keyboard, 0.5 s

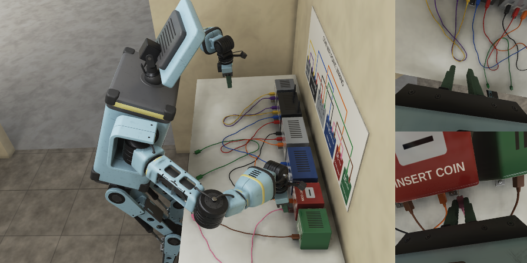R 232 1214 923, 22 97 -2, -6 -1 -100, 14. L 60 1018 1534, 8 100 -1, -5 0 -100, 28. Base. Camera 2042, -6 65 76, 100 9 0

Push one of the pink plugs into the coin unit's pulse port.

R> d25 r1 s2 x14
